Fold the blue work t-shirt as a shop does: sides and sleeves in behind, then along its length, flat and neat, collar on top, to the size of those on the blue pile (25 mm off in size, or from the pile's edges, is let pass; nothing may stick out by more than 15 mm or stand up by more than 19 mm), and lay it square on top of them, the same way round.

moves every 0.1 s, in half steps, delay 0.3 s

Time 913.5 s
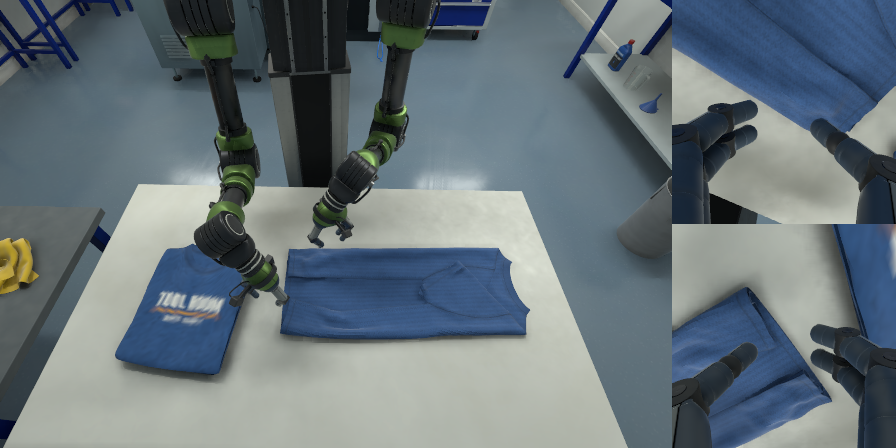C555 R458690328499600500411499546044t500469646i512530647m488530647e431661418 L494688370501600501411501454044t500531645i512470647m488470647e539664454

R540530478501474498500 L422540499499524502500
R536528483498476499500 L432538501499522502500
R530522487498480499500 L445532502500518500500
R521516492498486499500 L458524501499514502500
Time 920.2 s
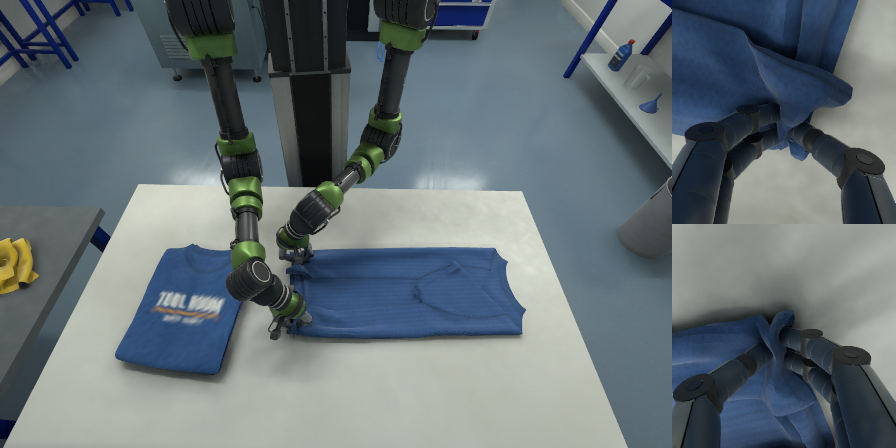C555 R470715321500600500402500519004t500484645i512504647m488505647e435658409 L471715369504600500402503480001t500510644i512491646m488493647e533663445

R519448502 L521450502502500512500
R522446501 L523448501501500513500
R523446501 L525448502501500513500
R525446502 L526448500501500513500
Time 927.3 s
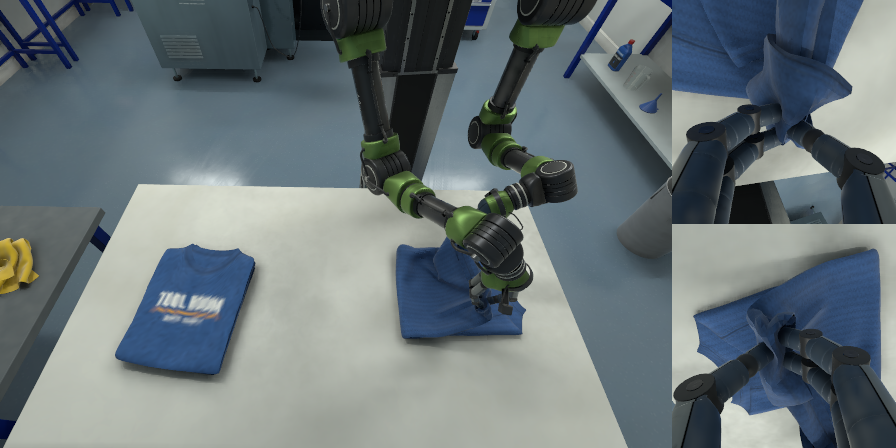C555 R585678322497600499402497520003t500484644i512504647m488504647e532650399 L585678370459591499411460479000t500510644i512492645m488494646e618664455

R538534503498500506500 L538534503498498506500
R539534501 L538536503498498506500
R539534501498500506500 L536536502498498506500
R538536503 L536536502498500506500
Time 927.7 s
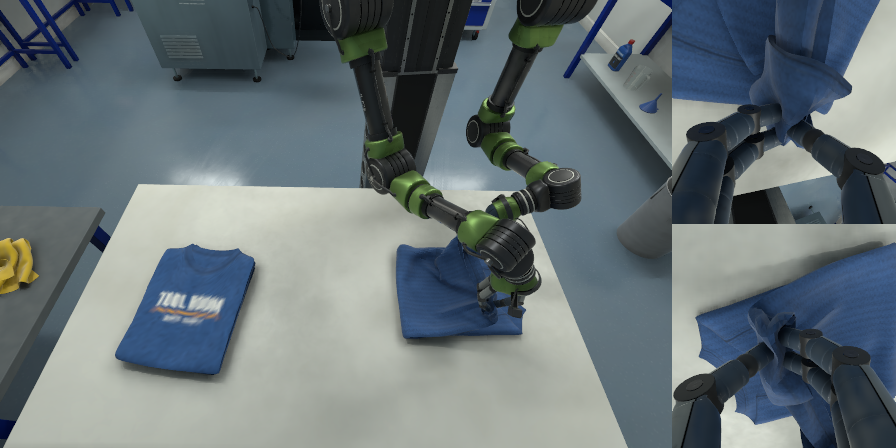C555 R591684323493600498402494520003t500484644i512504647m488504647e535650399 L591684370455590498413456479000t500510644i512492645m488494646e618664458

R538536503498500506500 L536534502498500506500
R536536502 L538534503498500506500
R536536502497498503500 L538534503
R536536502497498503500 L538534503498498504500
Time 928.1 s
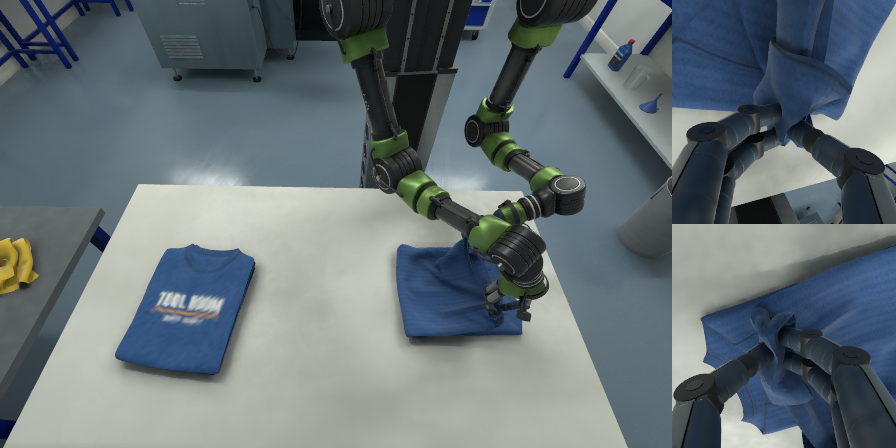C555 R598689323490599497402491520002t500484644i512504647m488504647e538648398 L597690370453588496414453479000t500510644i512492645m488494646e617664459

R536536502497500503500 L536534502498498504500
R536536502498500506500 L536534502498498504500
R536536502 L536534502497500503500
R536538502498500504500 L536536502497500503500
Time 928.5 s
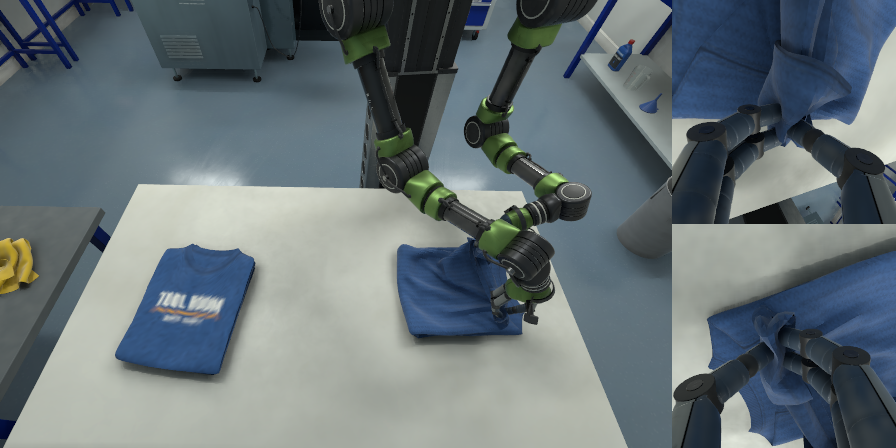C555 R603695323488599496403489520002t500484644i512504647m488504647e541646397 L603695371450587495416450480000t500510644i512492645m488494646e617664458

R536536502497500503500 L537534501498500504500
R532534503497500503500 L534532502498498504500
R529530504497500503500 L532528501
R525526502 L525524502
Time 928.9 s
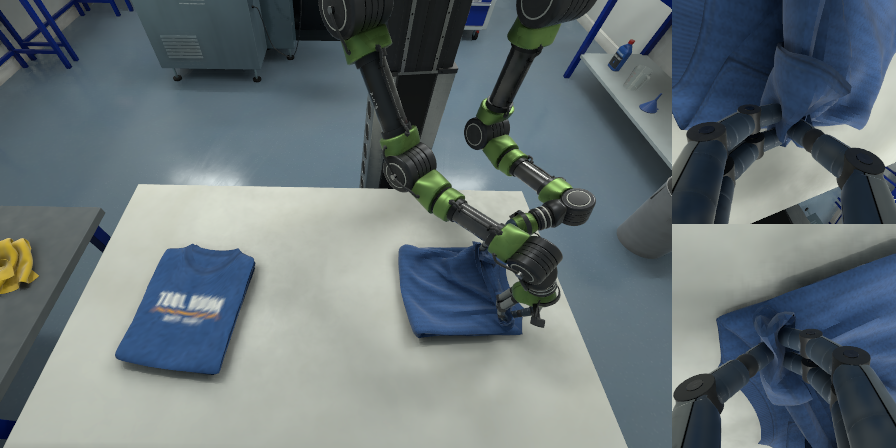C555 R609701323485599495403487520002t500484644i512504647m488504647e545644396 L609701371448585494417448480000t500510644i512492645m488495646e617664457

R519522502 L521520502499500502500
R513514501499500502500 L514514502
R508510501 L510510502
hold
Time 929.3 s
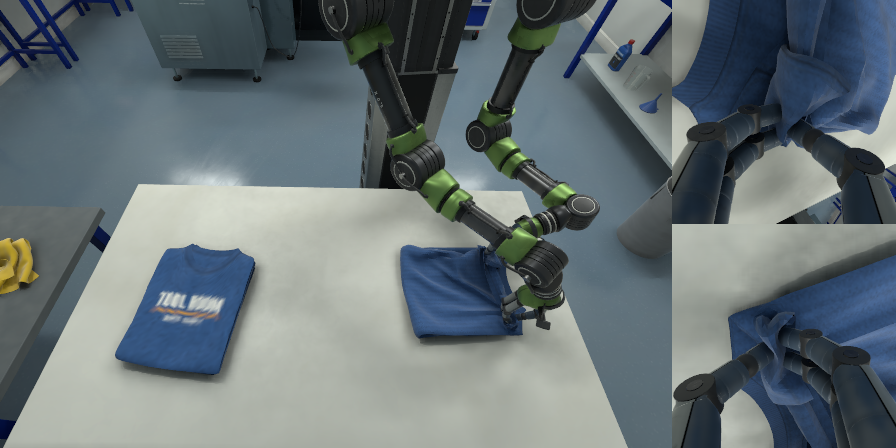C555 R614707323483598494403485520002t500484644i512504647m488504647e549641395 L614705370447584493418446479000t500510644i512492645m488495646e618664454

hold
hold
hold
hold
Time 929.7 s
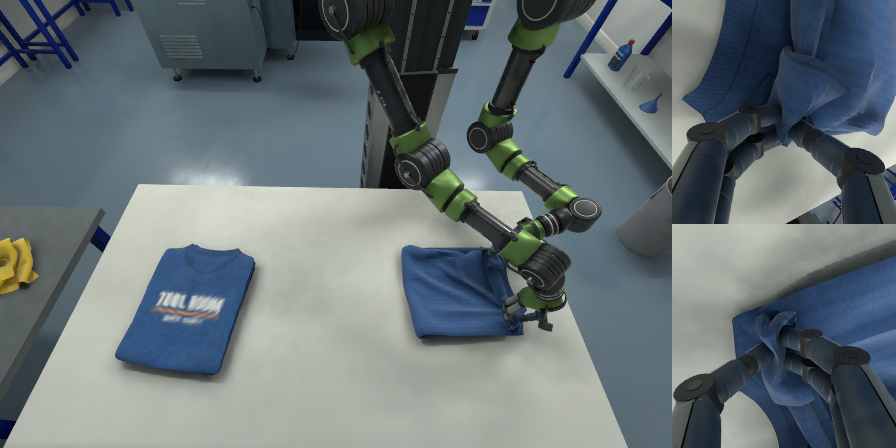C555 R616709323482598494403484520002t500484644i512504647m488504647e551639394 L616708371446584493419446480000t500510644i512492645m488495646e618664453

hold
L497498501
L496498500
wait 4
R495496502 L497498501
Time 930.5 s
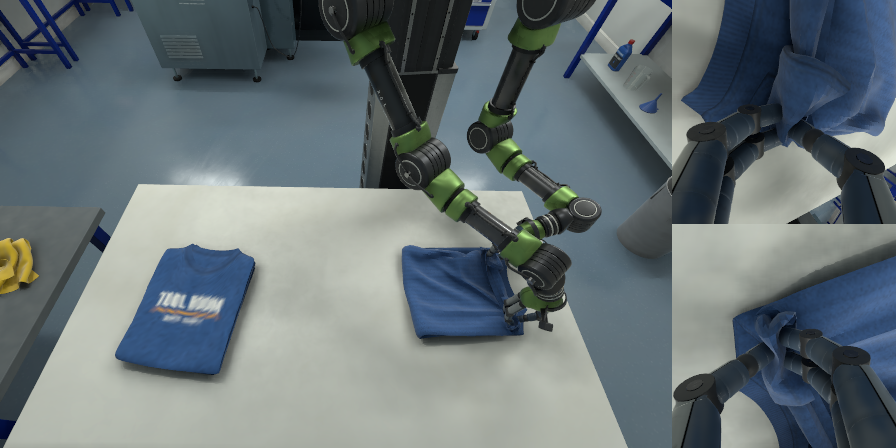C555 R616709323482598494403484520002t500484644i512504647m488504647e552639394 L616708370446584493419446480000t500510644i512492645m488495646e618664453

R493494501499500502500 L495496502
R487492501500500504500 L490494502
R480490500501500509500 L486494503
R476488500502500512500 L484494502
R474490500502500512500 L482494501
R474492500502500512500 L481496503
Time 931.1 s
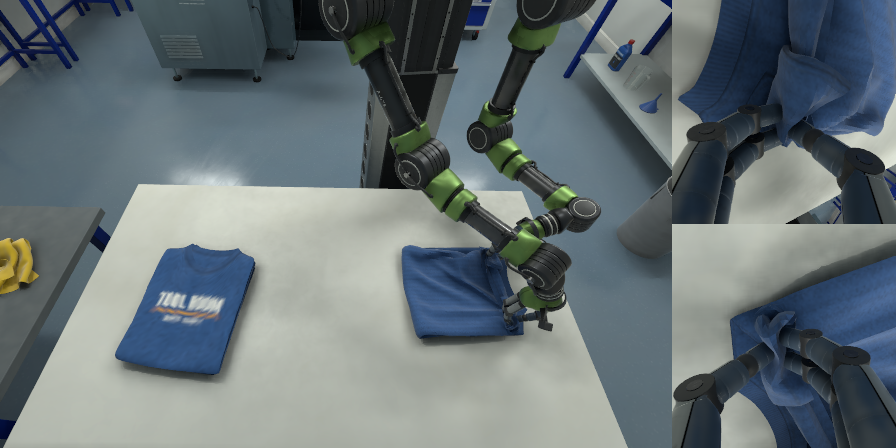C555 R615708323481598494404483520002t500485644i512504647m488504647e551639394 L615707371446584493419446480000t500510644i512492645m488495646e618664453

R472494499503500512500 L481498503
R473498497503500514500 L481500503
R475500498503502514500 L482500501
R475506498502502516500 L482504501
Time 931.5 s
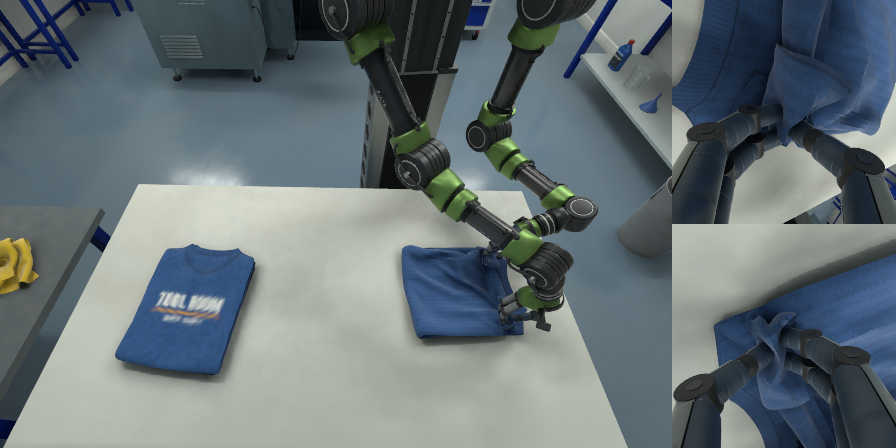C555 R611707322475597495405477520002t500485644i512504647m488504647e551639393 L613707371446584493419446480000t500510644i512492645m488495646e618664454

R476510500502502516500 L484506502
R480510500503500514500 L486506503
R484508502 L490506502
hold
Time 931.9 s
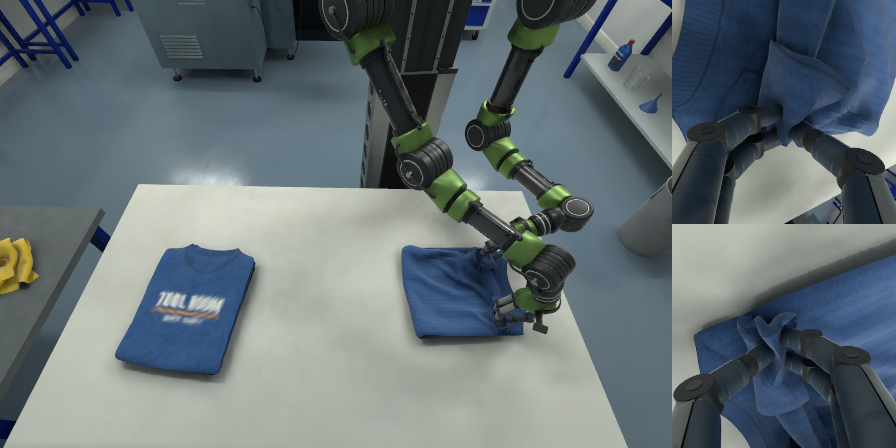C555 R608708322468595496407469520002t500485644i512504647m488504647e552637392 L611707370446584493419446480000t500510644i512492645m488495646e617664456

hold
hold
hold
hold
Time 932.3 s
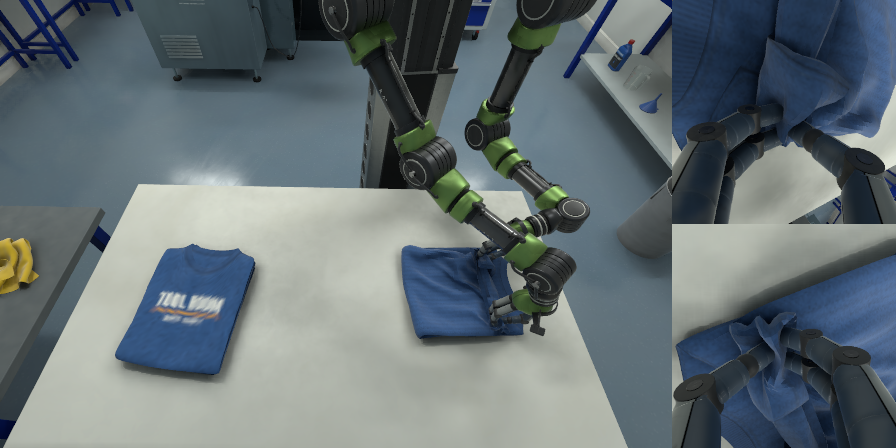C555 R605709322463593497409464519002t500485644i512504647m488504647e553635391 L609708371446584493419446480000t500510644i512492645m488495646e617664456

hold
L497498501
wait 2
R493496501 L495496502
R490492502 L493492501
R484484502502500496500 L486484503
R480476502501500494500 L480478502
R471466501500500489500 L471468503
R462458501501500487500 L462460501
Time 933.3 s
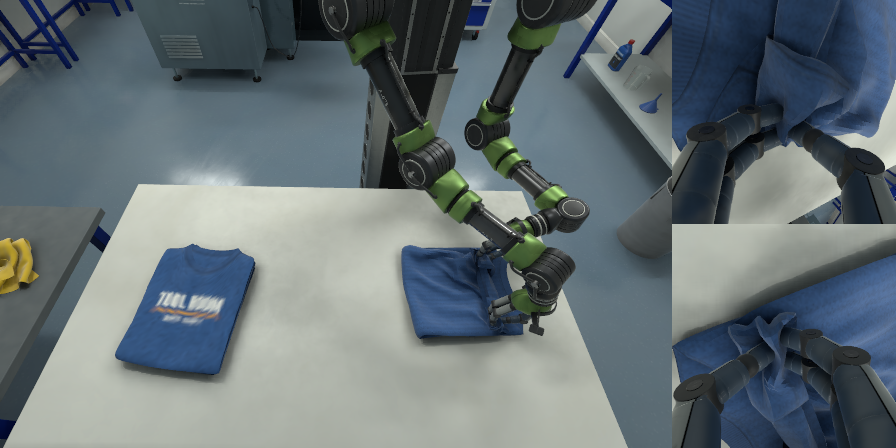C555 R605709322463593497409464519002t500485644i512504647m488504647e553636391 L609708371446584493419446480000t500510644i512492645m488495646e617664456

R454448502502500486500 L454450502503502499500
R449442502500500485500 L447444501
R443438501501502483500 L443440501503502499500
R443436501501502483500 L439440500
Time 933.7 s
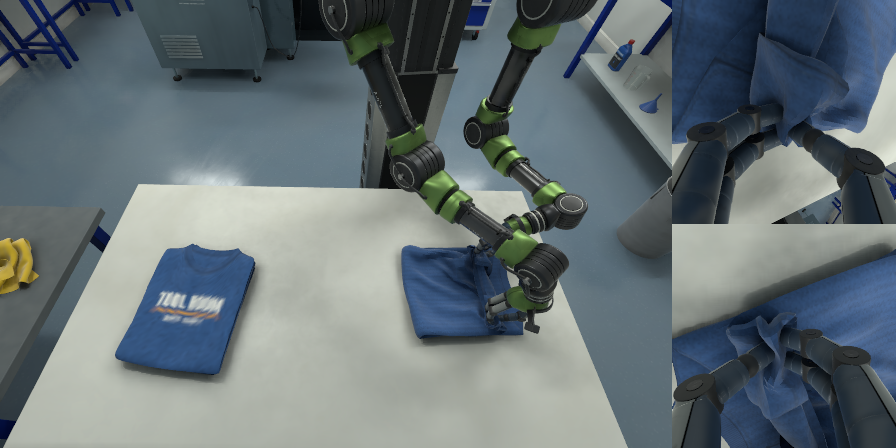C555 R601704322468595498407469519002t500485644i512504647m488504647e548640393 L605703370446584493418446480000t500510644i512492645m488495646e616664458

R438436502502502481500 L439440500503502499500
R438438502502500481500 L437440499
R436440501502500481500 L437440499504502502500
R437440499502500481500 L436440501
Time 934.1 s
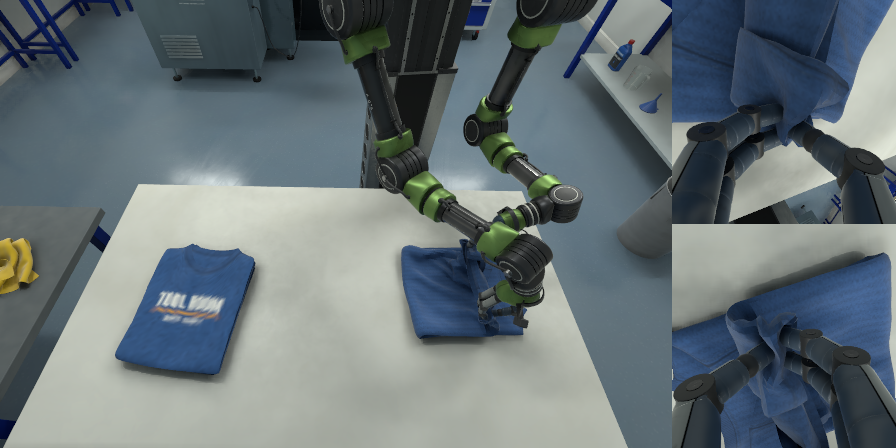C555 R593695322477597498405478520002t500485644i512504647m488504647e540646397 L596694370447585495418447480000t500510644i512492645m488495646e617663460

R435440500502500481500 L436440501502502505500
R435438500502500481500 L436440501502502505500
R435440500502500481500 L435442500
R435440500502500481500 L435442500503502503500
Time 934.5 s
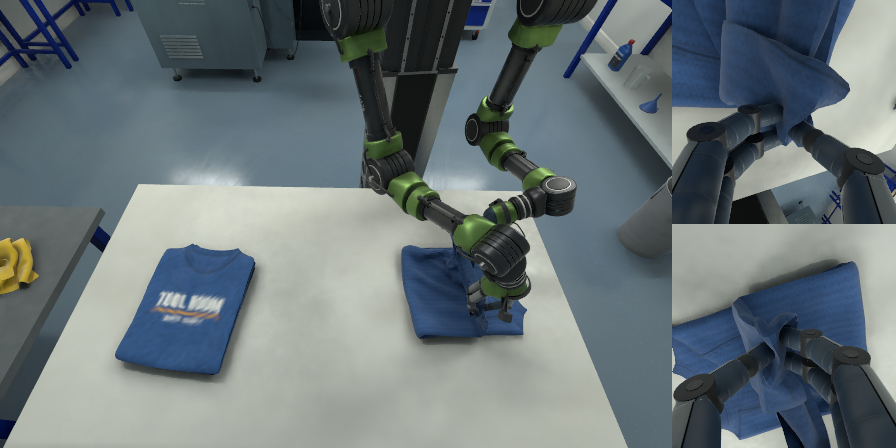C555 R584685322487599499403488520002t500485644i512504647m488504647e533650399 L587685370447585497417448479000t500510644i512492645m488495646e617663459

R435442500500500480500 L435444500503502503500
R433444499500500480500 L435444500502502505500
R432446501500500480500 L433446499502502505500
R430448500502500481500 L432448501
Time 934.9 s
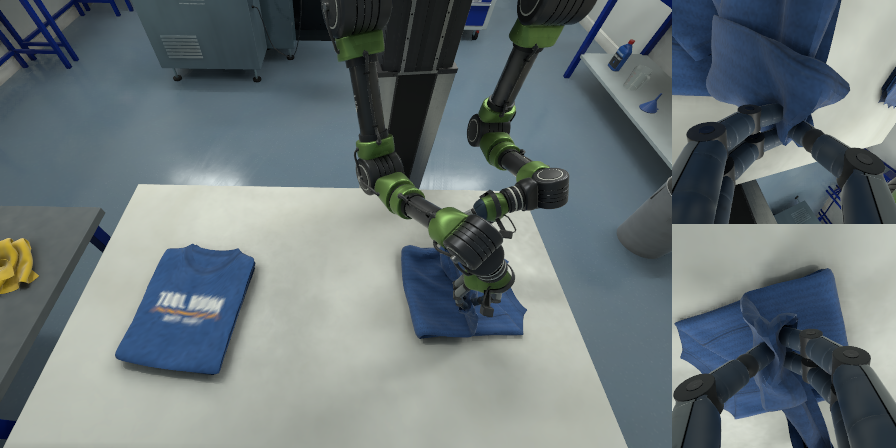C555 R574676321498600499402498520002t500485644i512504646m488504647e527652399 L577676370445584499418446479000t500510644i512492645m488495646e618664457

R430450500502500481500 L430450500502502505500
R428452500502500481500 L430452500
R428454500502500481500 L430452500502500505500
R426456501501500483500 L429454502502500505500
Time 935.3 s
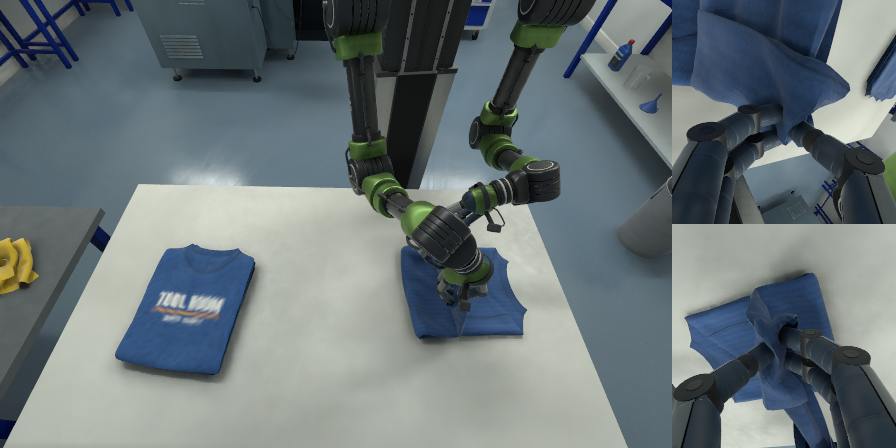C555 R564668321509600499402509520002t500485644i512504646m488504647e521653399 L566668369444583500419445480000t500510644i512492645m488495646e619664454

R426458501499500482500 L428456501499500506500
R425460502499500482500 L429460504499500506500
R429466502500500485500 L431462503499500506500
R436470503499500487500 L439466504
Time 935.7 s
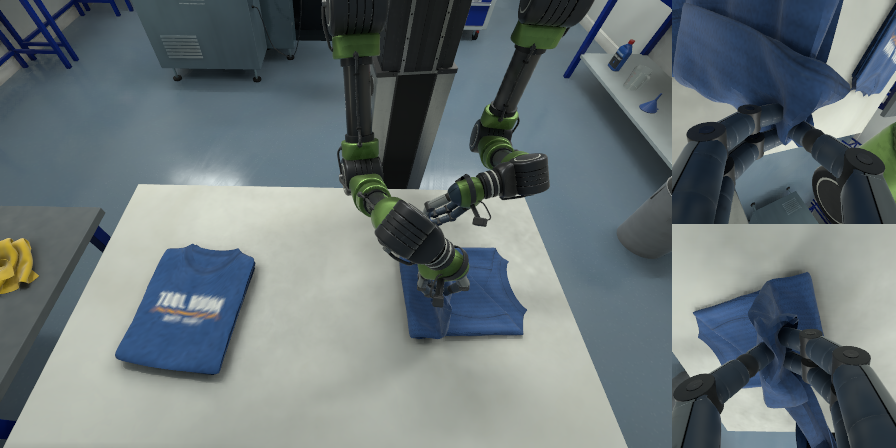C555 R553661321519598500404518520002t500485644i512503646m488504647e516653398 L556661369442581501420444479000t500510644i512492645m488495646e618664449

R447476501500500489500 L448472504500500504500
R456480501499500491500i500486493 L458478501
R469484502501500494500 L471484503
R480488502500500496500 L480488502
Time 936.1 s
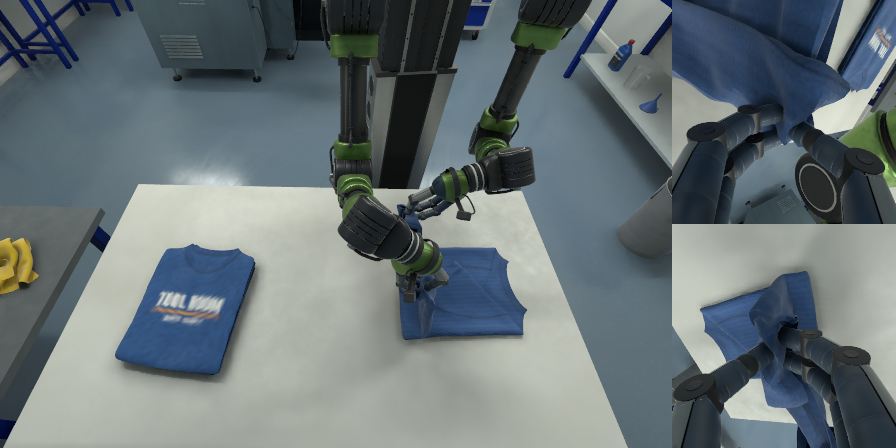C555 R542656321527596499406527520002t500485644i512503646m488504647e510653398 L545655369440580502422442479000t500510644i512492645m488495646e616663444

L489494504499500502500
R495496502
hold
L501498503
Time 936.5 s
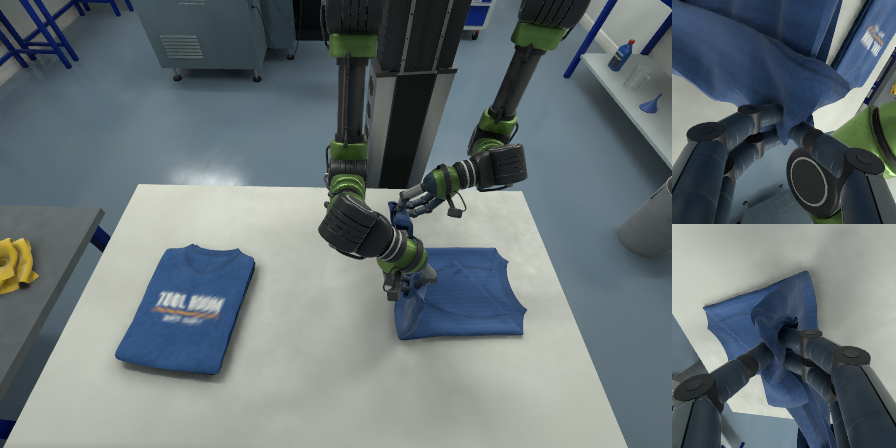C555 R537654321530595499407530520002t500485644i512503646m488504647e507653397 L540653369439579501422441479000t500510644i512492645m488495646e614663442

hold
hold
hold
hold
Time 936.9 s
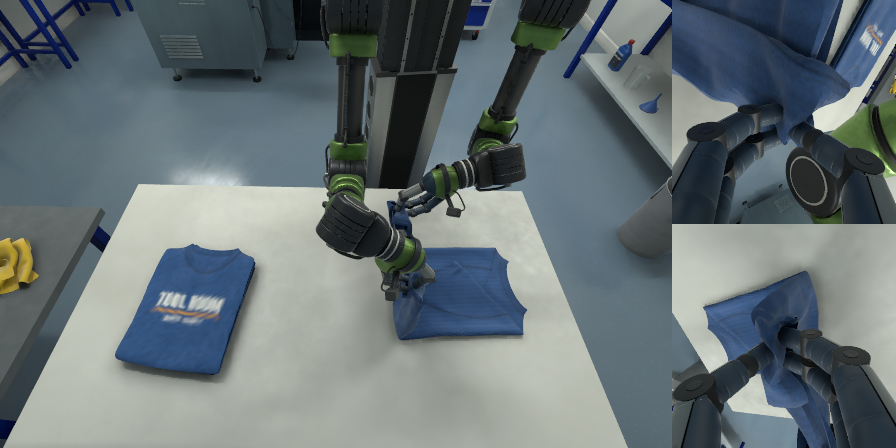C555 R537653321531595499407530520002t500485644i512503646m488504647e507653397 L540653369439579501422440479000t500510644i512492645m488495646e614663442

R503498503 L503500503
R506498502
hold
hold
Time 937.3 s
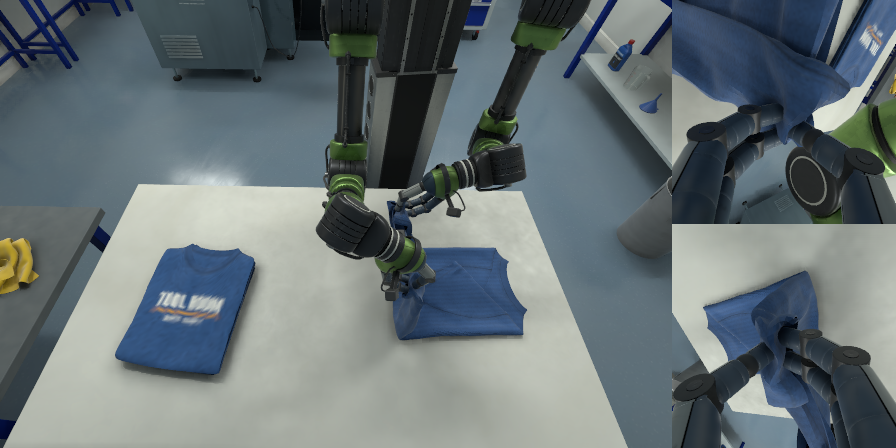C555 R537653321531595499407530520002t500485644i512503646m488504647e507653397 L540653369439579501423440479000t500510644i512492645m488495646e614663442

R501498503
hold
L501498503
hold
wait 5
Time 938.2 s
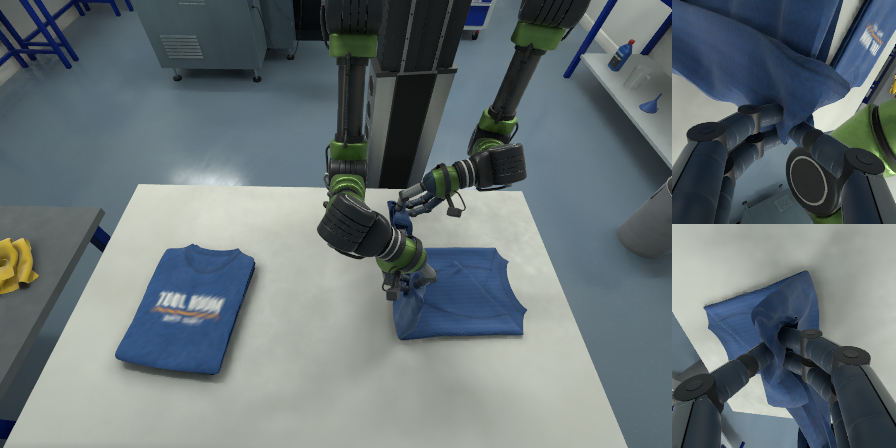C555 R537653321531595499407530520002t500485644i512503646m488504647e507653397 L540653370439579501423440479000t500510644i512492645m488495646e614663442

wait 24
L499496502
R499496502 L497490503
R497496503 L492482503
R495494502 L488474503
R495492502 L486470503
R495492502 L483468504
R495492502 L483468504
R495492502 L484468502
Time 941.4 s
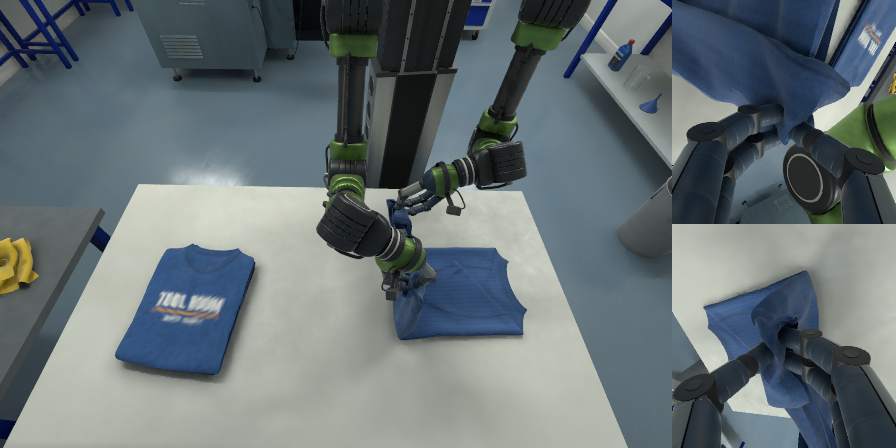C555 R537653321531595499407530520002t500485644i512503646m488504647e507653397 L539651370439579501423440479000t500510644i512492645m488495646e614663441

R495492502 L488472503
L490478502
hold
hold
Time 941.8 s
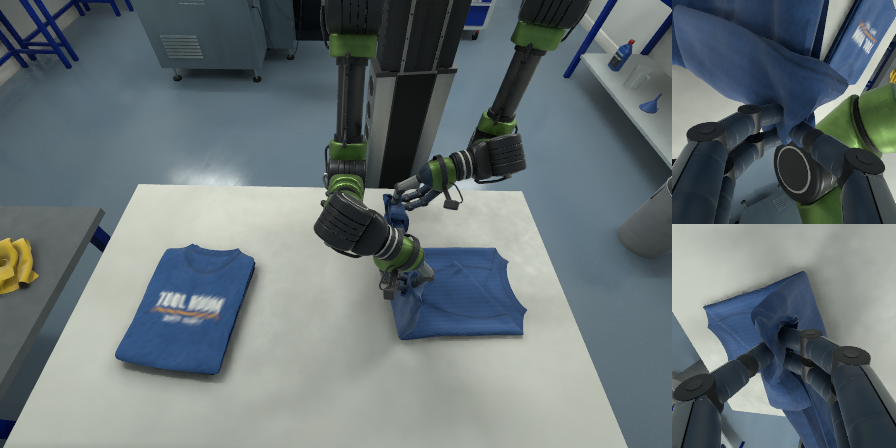C555 R536652321531595499407530520002t500485644i512503646m488504647e506652396 L536646370439579501422440479000t500510644i512492645m488495646e612662438

hold
hold
hold
hold
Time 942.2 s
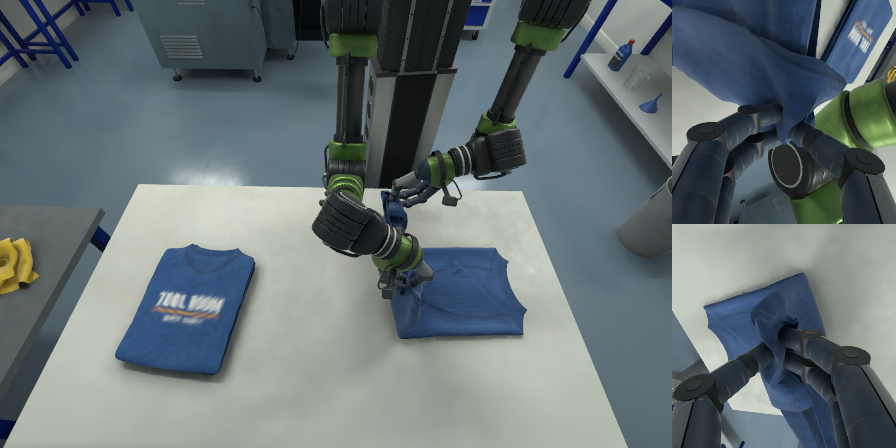C555 R535652321531595499407530520002t500485644i512503646m488504647e506652396 L535644370439579501422440479000t500510644i512492645m488495646e611662436

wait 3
R501500503 L503500503
R503504503 L503504503
R506508502 L506508502
R507514503 L508514501
R512520503501500503500 L513522501
R514526502500500504500 L516530503
R519532502499500506500 L521536502
